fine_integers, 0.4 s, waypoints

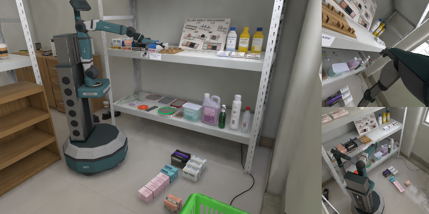R 559 19 970, 31 -2 -95, 95 4 31, 96, tips 15 -36 106, 21 130 107, 4 131 108. Base. Camera 683 -1653 1253, -4 92 -40, 100 4 -1
55948,1921,97021,20011,20773,2990,9600,1484,-3632,10634,2121,12974,10692,393,13052,10819,0,0,0

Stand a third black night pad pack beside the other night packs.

55984,-2354,80883,22428,18943,4066,9600,1456,-3622,10650,2114,13025,10701,396,13077,10763,-6,0,-2
